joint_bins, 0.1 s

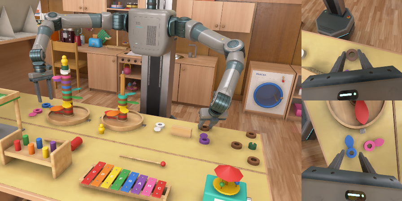R joints 92 53 -121 84 -79 55 -48, 636 -413 51, 4 13 -99, 96 -28 0, 59. L joints 76 59 -111 65 119 -89 29, 459 517 18, -53 -31 -79, -50 87 0, 49. Torso joints 523. Base. Camera 1710 724 639, -86 -36 -37, -40 91 4

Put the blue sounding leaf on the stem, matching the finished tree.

128 128 128 128 128 128 128 118 128 128 128 128 128 128 128 23 128 128 128 128
